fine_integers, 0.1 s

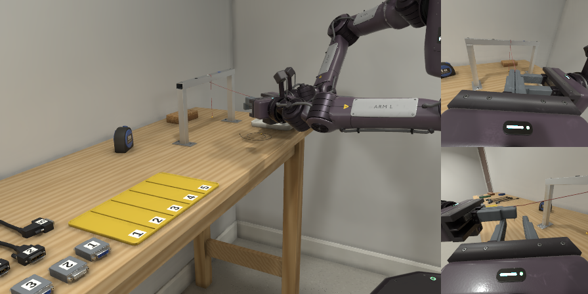R 561 -276 113, 96 29 0, 29 -96 0, 34. L 569 -268 134, 26 -97 0, -97 -26 0, 0. Camera 968 864 384, -25 -92 -31, -96 27 -3
56138,-27643,11304,-20598,-3052,-20619,3421,56914,-26835,13415,14012,-10707,14013,7

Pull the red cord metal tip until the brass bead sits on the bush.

53822,-28330,11897,-20682,-3119,-20587,4521,56600,-26217,13023,14240,-10843,13841,0
